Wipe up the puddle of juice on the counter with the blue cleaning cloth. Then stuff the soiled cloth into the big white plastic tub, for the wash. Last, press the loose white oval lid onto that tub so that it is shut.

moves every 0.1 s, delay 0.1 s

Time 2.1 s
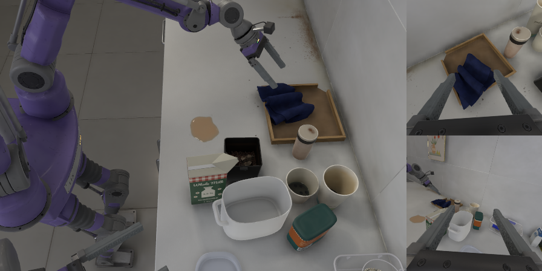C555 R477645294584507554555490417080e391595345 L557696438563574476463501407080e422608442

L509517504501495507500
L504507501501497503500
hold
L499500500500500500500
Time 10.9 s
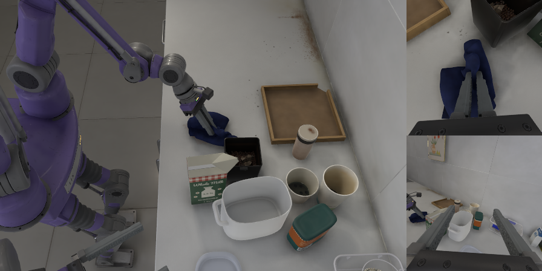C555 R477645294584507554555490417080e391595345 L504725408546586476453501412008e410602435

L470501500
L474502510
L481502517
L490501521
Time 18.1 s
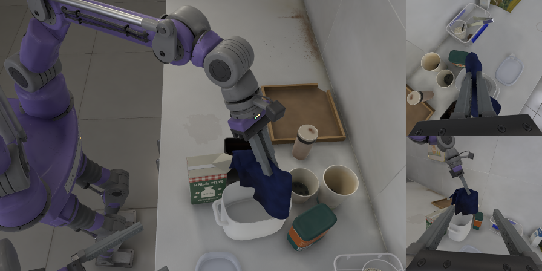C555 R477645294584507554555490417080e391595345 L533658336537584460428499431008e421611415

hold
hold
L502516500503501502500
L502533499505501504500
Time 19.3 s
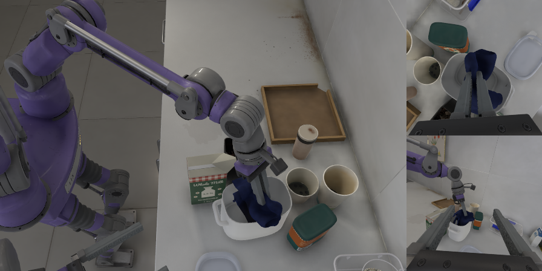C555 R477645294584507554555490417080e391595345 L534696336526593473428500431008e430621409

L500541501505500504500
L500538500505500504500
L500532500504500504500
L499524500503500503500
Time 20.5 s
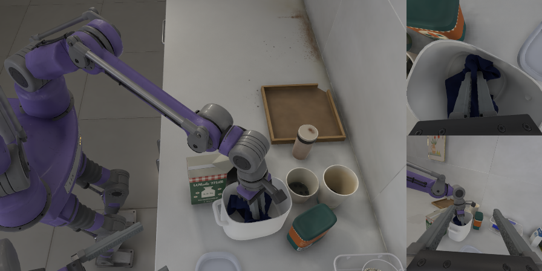C555 R477645294584507554555490417080e391595345 L534718337518597482428501431010e437633403

hold
hold
hold
hold
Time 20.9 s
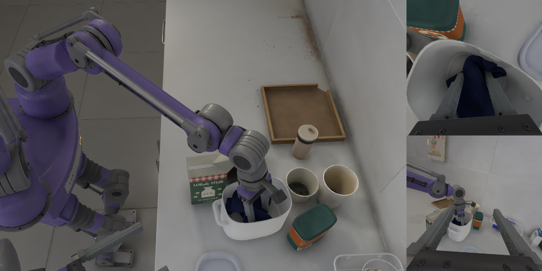C555 R477645294584507554555490417080e391595345 L534718337518597482428501431044e437633403

hold
L500493500499500499500
L500481500497500497500
L499467500494500494500
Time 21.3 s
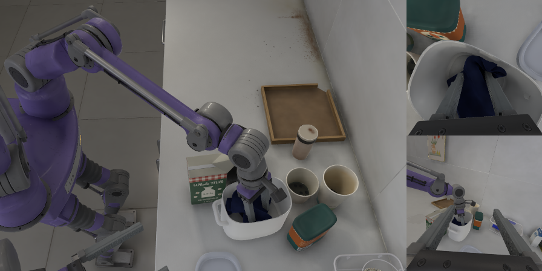C555 R477645294584507554555490417080e391595345 L534716337520596481428501431044e437632403

L499454500491500492500
L499448499490500491500
L500448500490500491500
L500454500491500492500
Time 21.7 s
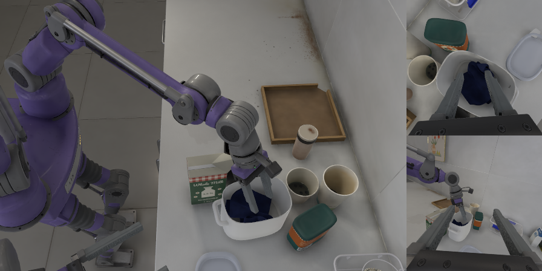C555 R477645294584507554555490417080e391595345 L533696337530590469428500431044e429620410

L500463500493500494500
L500476500495500496500
L500490500
hold
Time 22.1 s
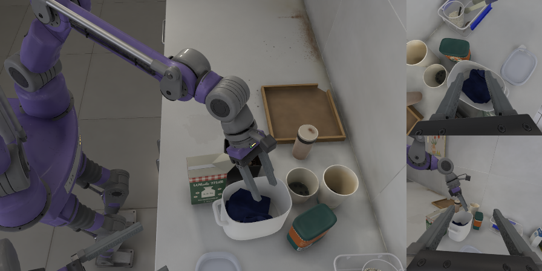C555 R477645294584507554555490417080e391595345 L533682337537584460428499431044e423612415

hold
hold
R509514505498503504460 L498494516500498499536
R518528510495506508460 L495488532500496499500
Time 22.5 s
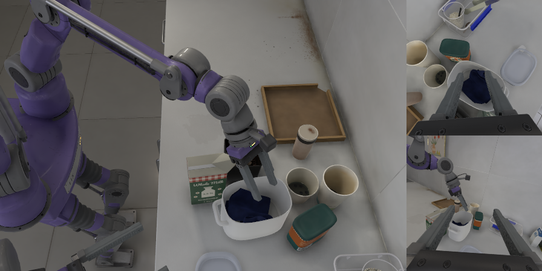C555 R478645294584508554554490417080e391595345 L533682337537584460428499431044e422612415

R523535514494507509460 L494485542500495499500
R524539514494508510469 L494483546500494499500
R524541513493509511500 L493484547499494499500
R522540512492510512500 L493485547499494499500
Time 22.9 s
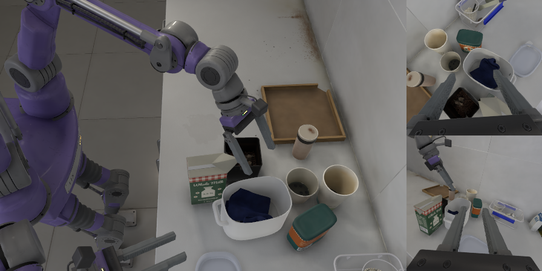C555 R488661300587524543546490412031e390595347 L531675356542583463434500425080e414605423

R519539512492510513500 L493487549500494499500
R517538511492510513500 L493488549500493499500
R516539510492510513500 L493490549500493499500
R514539510492510513500 L493492549500493499500
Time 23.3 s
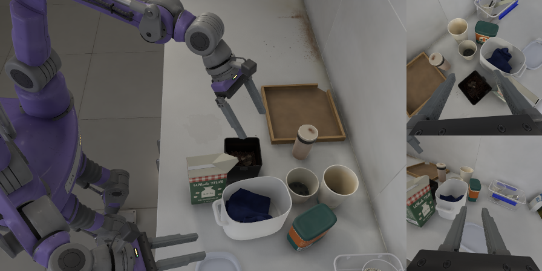C555 R497679305586544527535487407031e388595350 L528669377547582467441501419080e403599432

R512536509492510512500 L492494550500493499500
R510534509493510512500 L492496550500494499500
R508534509493510513500 L492498550499494499500
R506533509492510513500 L492499550500493499500
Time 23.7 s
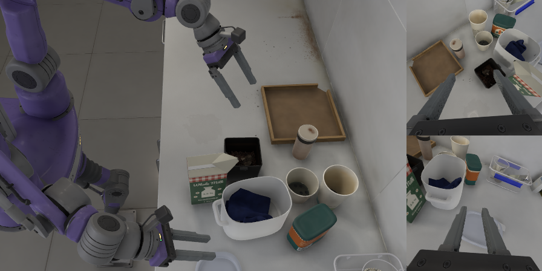C555 R502695309578562509524483404031e389595349 L525667399551581471449501414080e393596437

R505532510492510512500 L492501550500493499500
R503530510493509512500 L492503550500493499500
R502527509493509512500 L491505550500493499500
R501523507494508510500 L491506549500494499500
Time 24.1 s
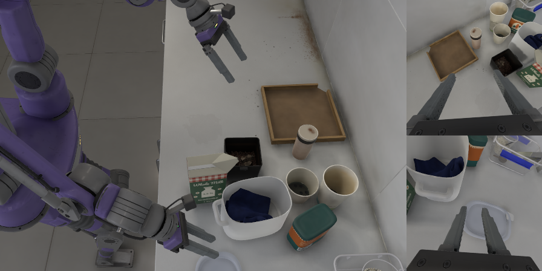C555 R504708313566575491514476404031e394596348 L521668421555580476459501409080e386595438

R500513504497505506500 L492507546500494499500
R500504500 L493507542500495500500
L494505534500496500500
L495504526500496500500
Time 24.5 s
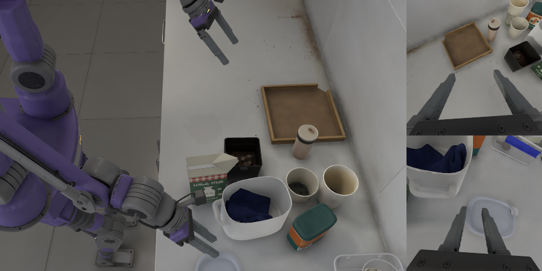C555 R504713314559579484510473404031e399597347 L518670441558579480466501406080e383594438

L497503515
hold
hold
hold
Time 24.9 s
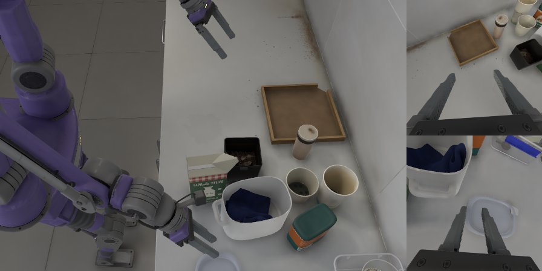C555 R504713314559579484510473404031e399597347 L517671446558579481469500405080e382594437

R500512500
R500524500499499500500
R500527500
R500523500500500500500
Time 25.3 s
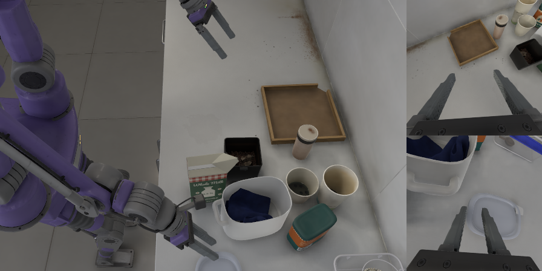C555 R504720314560579484511472405031e404598345 L517671446558579481469500405080e382594437

R500518500
R500513500
hold
hold
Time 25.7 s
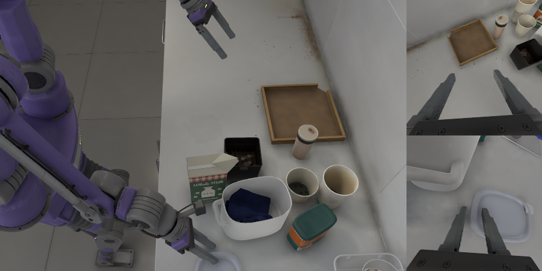C555 R504727314560578484511472405031e413602343 L517671446558579481469500405080e382594437

hold
R500501500500500500494
hold
hold
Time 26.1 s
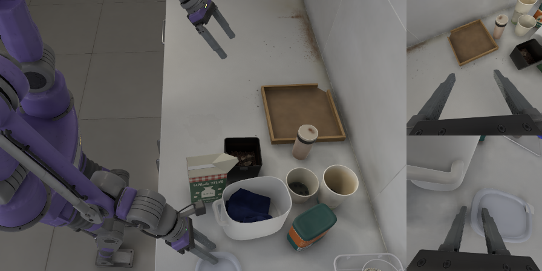C555 R504727314560578484511472405030e413602343 L517671446558579481469500405080e382594437

R500500499
R500500499500500500494
R500500500
R500500500500500500494
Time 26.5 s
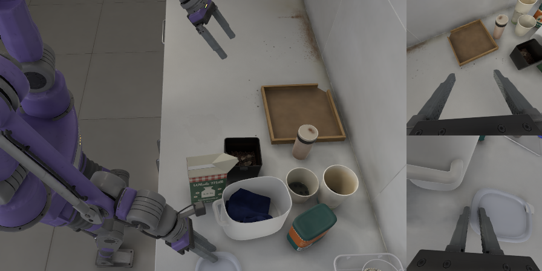C555 R504727314560579484511472405019e413602343 L517671446558579481469500405080e382594437

hold
R500500500500500500494
hold
hold
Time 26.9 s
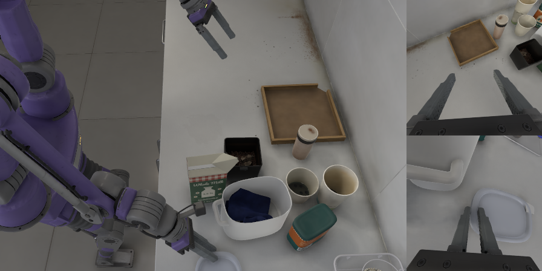C555 R504727314560579484511472405016e413602343 L517671446558579481469500405080e382594437

hold
R500488500
R500474500
R499460500
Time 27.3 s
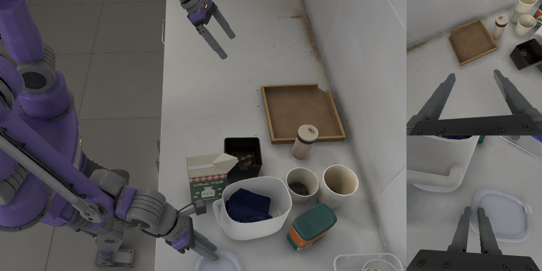C555 R504723314559579484511472404016e411601343 L517671446558579481469501405080e382594437

R499451499
R499447495 L500500500
R498451491500499499500
R499468492500492499500
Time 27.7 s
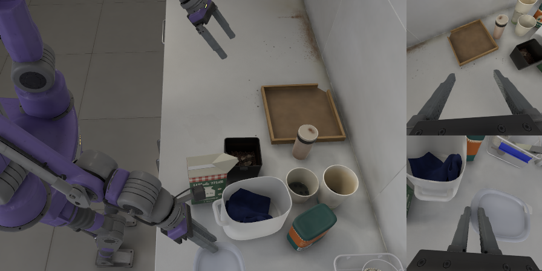C555 R503702313559579484511473404015e391595349 L517671446558579481469500405080e383594437

R500485497500485500500
R500494499499481500500
R500496499499480500500
R499496499500481499500
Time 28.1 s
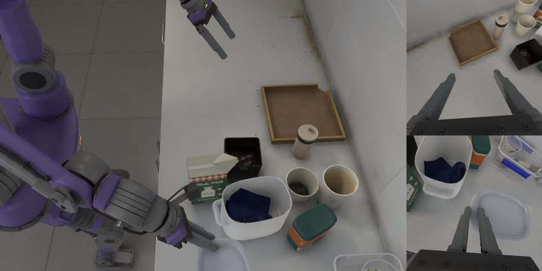C555 R503695311561579498532472410015e386594351 L517671446558579481469500405080e383594437

R499496499500481500500
R499496499500481500500
R499496500500481500500
R498496499500481500500
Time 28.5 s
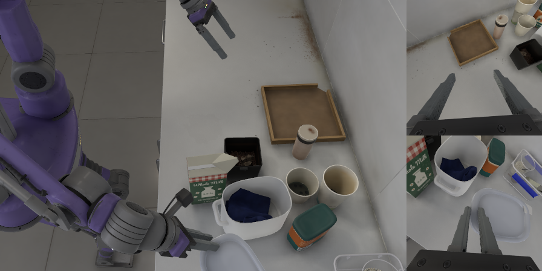C555 R503694311560579515557472423015e390595349 L517671446558579481469500405080e383594437

R497497498500481500500
R498497498500481500500
R498497499500481500500
R497497498500481500500
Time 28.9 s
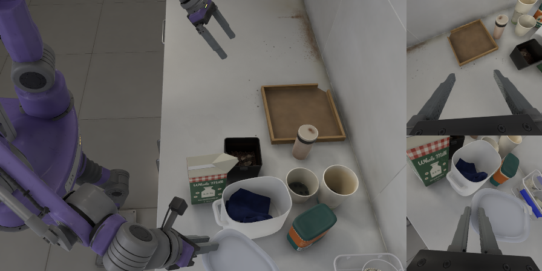C555 R502692311553579532577472442015e395596345 L517671446558579481469500405080e383594437

R497497497500481500500
R496497497500481500500
R496497497500481500500
R497497497500481500500
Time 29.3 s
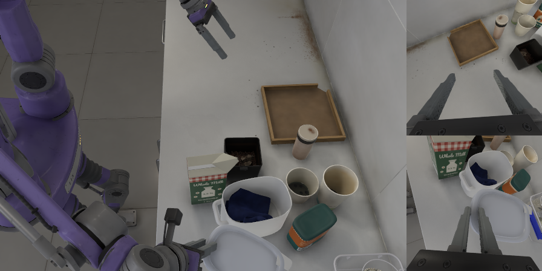C555 R500691310542578546590472467015e401598340 L517671446558579481469500405080e383594437

R497497496500481500500
R496497496500481500500
R495497496500481500500
R495497496500481501500
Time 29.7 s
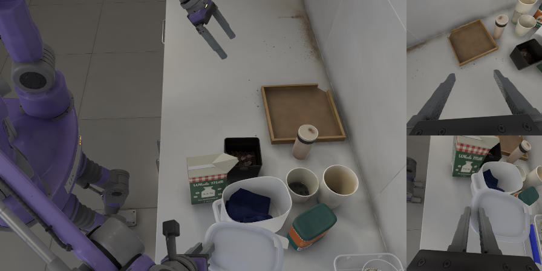C555 R498689308527578556596471494015e408601335 L517671446558579481469500405080e383594437

R496497495500481501500
R496497495500481500500
R496498495500482500500
R498499497500489500500
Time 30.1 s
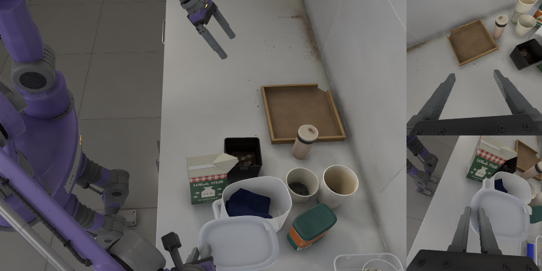C555 R496688306512579561594472518015e414605330 L517671446558579481469500405080e383594437

hold
hold
R506499513
R514500527
